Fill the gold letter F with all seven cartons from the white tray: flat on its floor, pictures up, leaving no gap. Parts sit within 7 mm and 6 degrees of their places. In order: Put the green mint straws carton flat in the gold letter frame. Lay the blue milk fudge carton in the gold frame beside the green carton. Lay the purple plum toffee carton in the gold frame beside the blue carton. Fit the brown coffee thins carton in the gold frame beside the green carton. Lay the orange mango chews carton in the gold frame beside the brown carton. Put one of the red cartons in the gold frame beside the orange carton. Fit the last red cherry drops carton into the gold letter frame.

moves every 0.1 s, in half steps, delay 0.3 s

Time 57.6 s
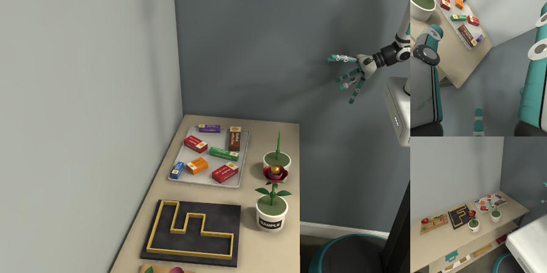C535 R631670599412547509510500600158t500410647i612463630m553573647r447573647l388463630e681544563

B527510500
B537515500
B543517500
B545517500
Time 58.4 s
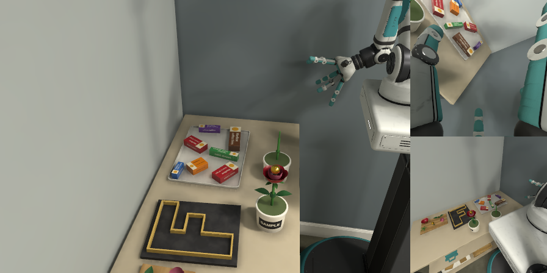C535 R607670595412547509510500600158t500410647i613463629m553573647r447573647l387463629e660544559

hold
hold
hold
hold
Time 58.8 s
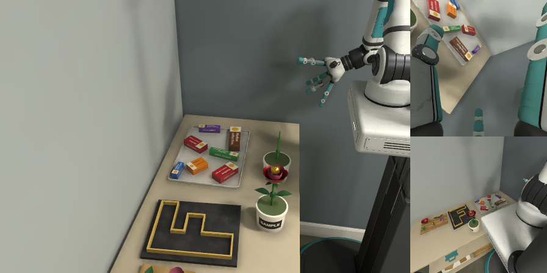C535 R599670594412547509510500599158t500410647i613463629m553573647r447573647l387463629e650544558

R496500498
hold
hold
R499500498
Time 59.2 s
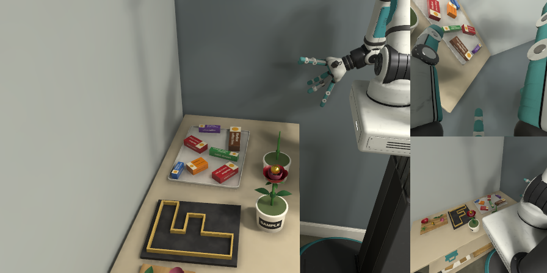C535 R600670594412547509510500600158t500410647i613463629m553573647r447573647l387463629e650544558

R488500491493494495500t500504500m498497500r502497500
R476502482483490491500t500507500m496494500r504494500
R465504476478486485500t500510500m494492500r506492500
R463506473475486480500t500511500m494492500r506492500
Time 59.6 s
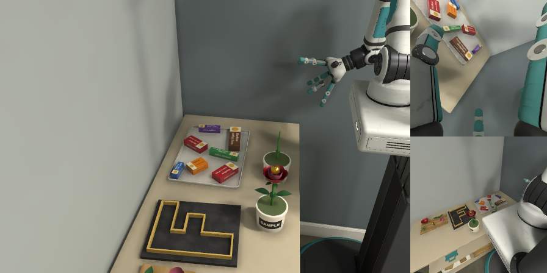C535 R600670594412547509510500599158t500410647i613463629m553573647r447573647l387463629e650544558

R462506471474486478500t500509500m494492500r506492500
R463506473477486476500t500506500m494491500r506491500
R464504477480488473500t500505500m494491500r506491500
R465502479480490470500t500505500m494491500r506491500
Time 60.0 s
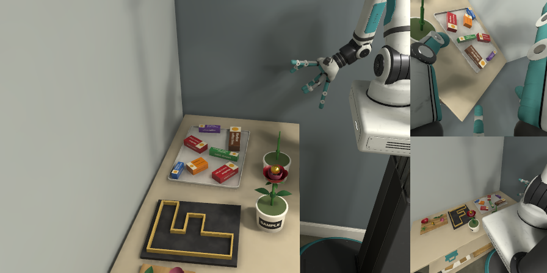C535 R592672588419558490501518598139t500423647i613463629m546563647r454563647l387463629e644542556

R462500483484492468500t500506500m493491500r507491500
R461500483488494468500t500507500m493491500r507491500
R458498487492498466500t500508500m493491500r507491500
R454494492497500463500t500508500m493491500r507491500
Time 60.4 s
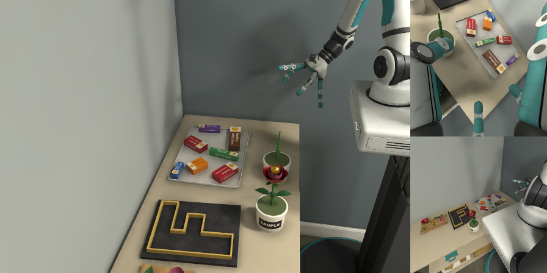C535 R585673583434571474498533594118t500430647i613463629m539553647r461553647l387463629e635540552

R444488495502502464500t500508500m493491500r507491500
R435482498506504466500t500508500m493491500r507491500
R421476499513508470500t500509500m493490500r507490500
R409472499516512472500t500510500m493490500r507490500
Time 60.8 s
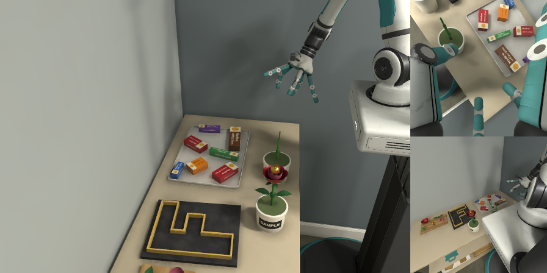C535 R575673580456585469506537593094t500439647i613463629m530542647r470542647l387463629e627538546

R402468494518514478500t500510500m493490500r507490500
R400464491519514485500t500511500m493490500r507490500
R399464484519514489500t500511499m496495499r504495499
R400466479517514493500t500511499m497496499r503496499
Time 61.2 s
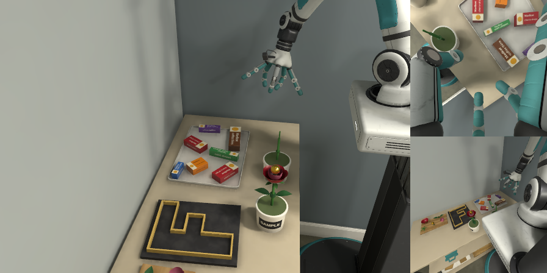C535 R560669580474594478518527595071t500449647i613463629m523532647r477532647l387463629e620537538

R402468474514512496500t500511500
R403474468511512496500t500503500
R404490465508512491500t500507497i499501501m495492497r505492497l501501501
R411506466504512484500t500501500i500500499m500499500r500499500l500500499
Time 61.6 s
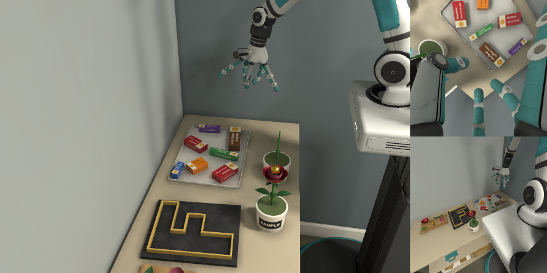C535 R535662577483598496530510595047t500464646i613463629m517524646r483524646l387463629e612537532

R439524475500508479500t500503501i500500499l500500499
R472532488496504481500
R495522496496502489500t500503498i501500500m499498499r501498499l499500500
Rt500502500i500500501m500501501r500501501l500500501
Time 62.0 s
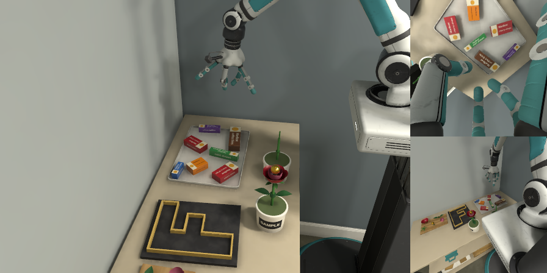C535 R515661570493600502539501592037t500470646i612464630m515520645r485520645l388464630e600543531

Ri500500501l500500501
Rm501502501r499502501
hold
Ri501500499l499500499
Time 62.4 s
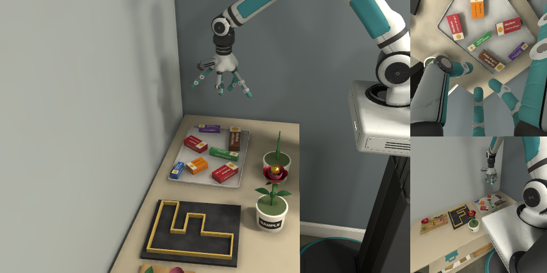C535 R513665569500600500540500592038t500472646i613463629m516521646r484521646l387463629e592548532

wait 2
R504496502i502499498l498499498
hold
R503498501
Ri500500499l500500499
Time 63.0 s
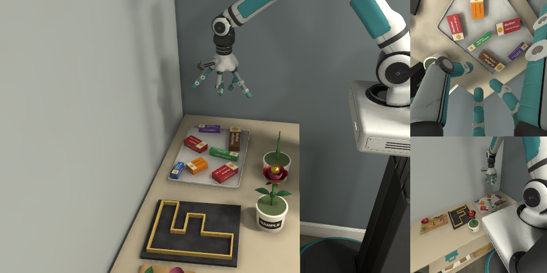C535 R513665569500600500540500592040t500472647i611464631m516523647r484523647l389464631e592548532

R502502499
R502510499e498512501
R503520501i504499497l496499497e500524500
R503530501i504499496l496499496e500536500
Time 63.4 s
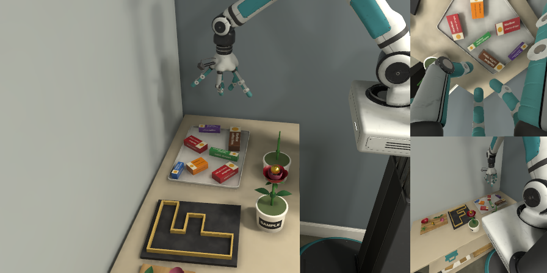C535 R514665569500600500540500592040t500472647i613463629m516523647r484523647l387463629e592548532

R503540501e498542501
R503550501i501499499l499499499e495546503
R503550501e495546503
R503542501e498544501
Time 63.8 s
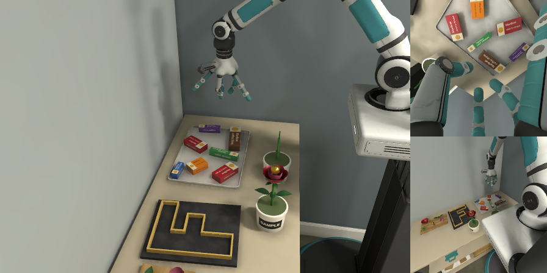C535 R514669569500600500540500592040t500472647i612464630m516523647r484523647l388464630e592552533

R503538501e500542500
R503538501e498542501
R502540499e498542501
R502538499e500542500
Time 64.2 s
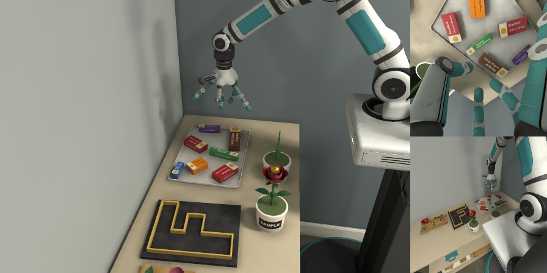C535 R514680569500600500540500592040t500472647i613463629m516523647r484523647l387463629e591562533

R503538501e500542500
R503538501e498542501
R503538501e498542501
R502540499e498542501
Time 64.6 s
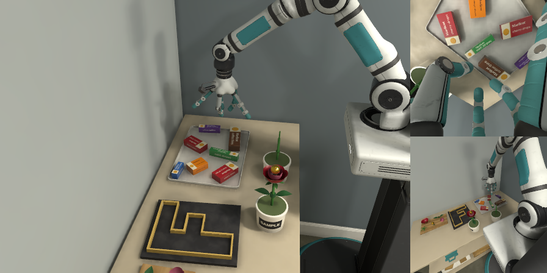C535 R513689569500600500540500592040t500472647i613463629m516523647r484523647l387463629e591571533

R503538501e498542501
R503538501e500542500
R503538501e500544500
R502538499e500544500
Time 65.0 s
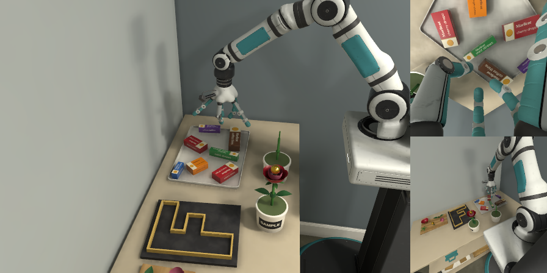C535 R514698569500600500540500592040t500472647i613463629m516523647r484523647l387463629e591580533

R502534499e502542499
R503524501e502532499
R503510501e500518500
hold
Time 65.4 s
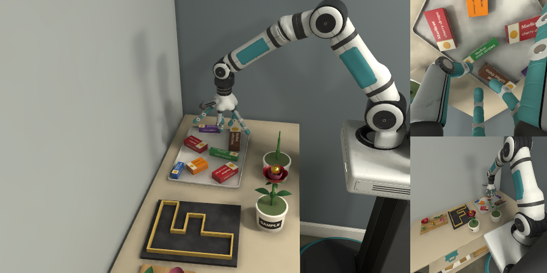C535 R514706569500600500540500592040t500472647i613463629m516523647r484523647l387463629e592589533

hold
hold
hold
R503504501
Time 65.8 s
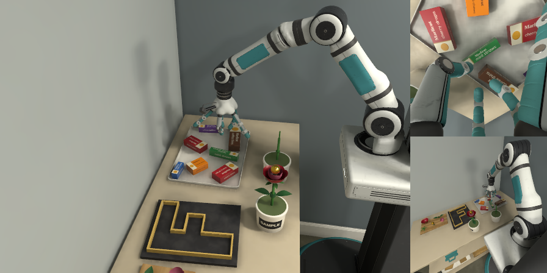C535 R514710569500600500540500592040t500472647i613463629m516523647r484523647l387463629e592593532

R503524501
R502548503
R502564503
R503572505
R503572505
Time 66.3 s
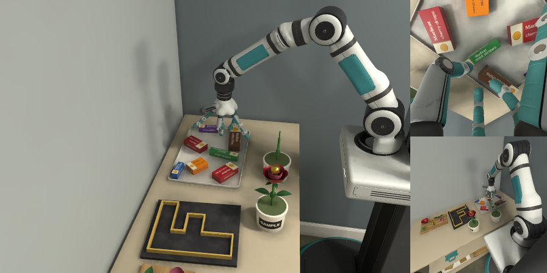C535 R514713569500600500540500592040t500472647i613463629m516523647r484523647l387463629e591594533

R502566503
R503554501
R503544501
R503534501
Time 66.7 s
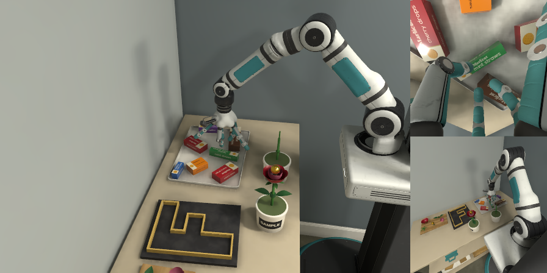C535 R514728570500600500540500592040t500472647i613463629m516523647r484523647l387463629e585601536

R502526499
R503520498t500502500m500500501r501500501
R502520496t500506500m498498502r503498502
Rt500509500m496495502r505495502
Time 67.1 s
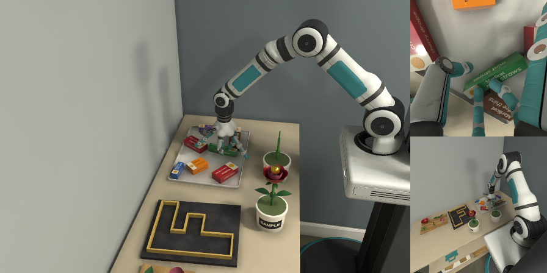C535 R514737571500600500540500592038t500472647i613463629m516521646r484521646l387463629e581605538

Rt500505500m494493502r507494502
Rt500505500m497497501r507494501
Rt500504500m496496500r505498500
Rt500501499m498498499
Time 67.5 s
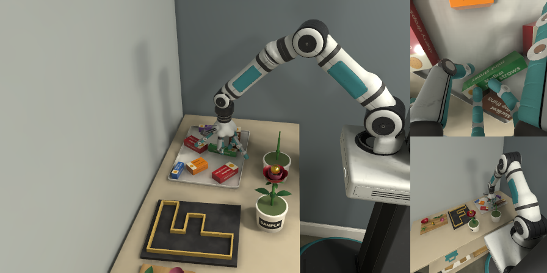C535 R514737571500600502540498592032t500477647i613463629m515519646r483519646l387463629e581606538

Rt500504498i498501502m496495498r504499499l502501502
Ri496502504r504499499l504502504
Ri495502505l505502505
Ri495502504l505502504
